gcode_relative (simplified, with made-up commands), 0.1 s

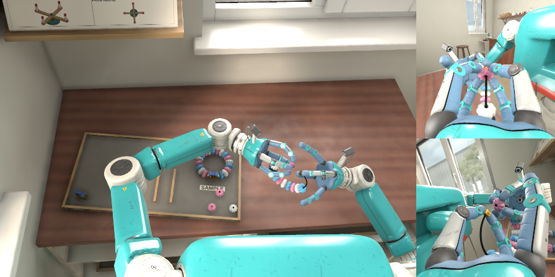R 344 -104 224, -16 89 42, 38 45 -81, 6, tips 0 -9 123, 76 0 122, 0 10 123, -76 0 122. L 365 -70 230, -55 -83 10, -56 45 69, 21, tips 0 18 123, 17 0 123, 0 -16 122, -17 0 123. Base. Camera -138 196 1080, 57 -5 -82, -3 -100 4

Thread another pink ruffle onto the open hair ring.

T1 G91 G1 X0.0 Y0.0 Z0.0 A0.0 B0.0 C0.0 S0.0
T2 G91 G1 X1.4 Y2.3 Z-0.8 A-2.5 B1.6 C0.0 S6.0
T2 M100 (index) -0.2 -1.0 0.0
T2 M100 (ring) 0.2 -1.0 -1.0
